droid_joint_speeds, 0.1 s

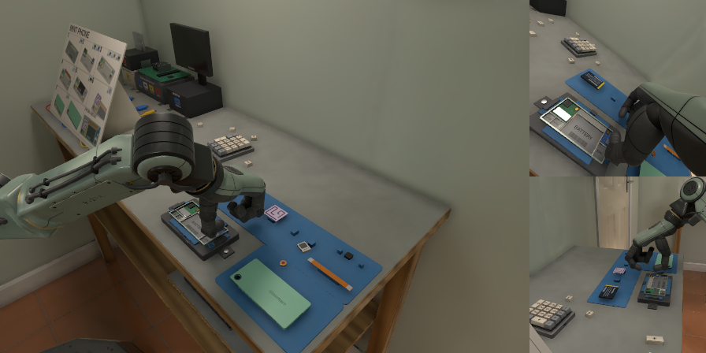R joints 62 5 112 32 -96 -44, 393 -326 28, 1 7 -100, 99 -11 0, 19, tips 22 30 129, 23 83 131, 8 52 89, -14 48 80. Torso joints 623. Camera 40 -660 461, 67 48 -56, 58 -82 -2

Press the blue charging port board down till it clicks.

[-0.04, -0.07, -0.02, -0.02, 0.09, -0.01, 0.83, 0.000, 0.000, 0.000, 0.000, 0.000, 0.000, 0.000, 0.000, 0.000, 0.000, 0.000, 0.000, 0.000]
